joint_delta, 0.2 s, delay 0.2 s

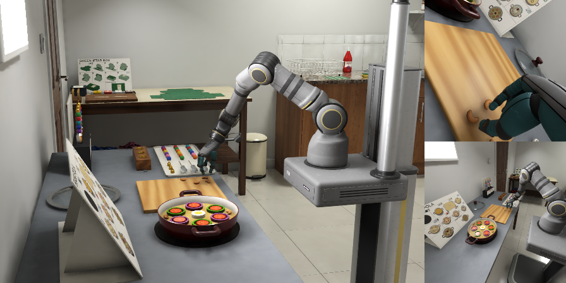R joints 18 49 -39 103 -93 -61 52, 412 -264 859, 0 1 -100, 94 35 0, 10, tips 12 24 105, 13 55 106, 5 37 62. Torso joints 582. Base. Camera 782 1509 1424, -21 -95 -24, -98 21 0

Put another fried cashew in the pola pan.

R500504507511513508484500t500501500i500499500m500500500 B500500500
